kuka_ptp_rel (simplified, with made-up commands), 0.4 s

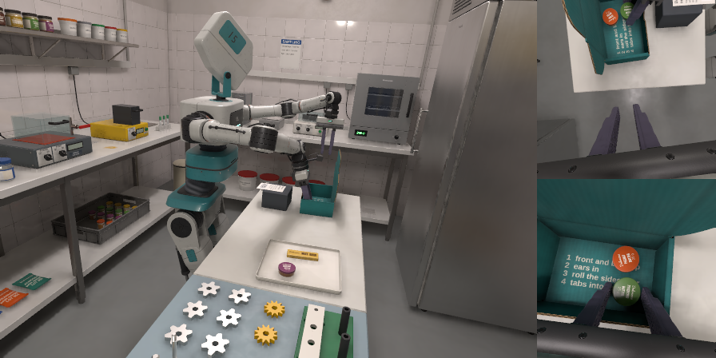R joints 94 25 -107 102 -109 71 82, 509 -78 19, 32 0 -95, 1 -100 0, 58. L joints 95 33 -74 73 -87 105 -48, 549 205 195, 0 -9 -100, -100 -2 0, 27. Torso joints 386. Base. Camera 534 -1377 566, -15 93 -33, 98 19 7

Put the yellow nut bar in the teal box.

R: PTP_REL {A1 8.16, A2 4.42, A3 4.25, A4 1.43, A5 11.05, A6 5.59, A7 -6.84}
L: PTP_REL {A1 0.10, A2 -0.18, A3 -0.01, A4 -0.22, A5 0.00, A6 0.09, A7 -0.02}
SET_torso({t1 -0.8})
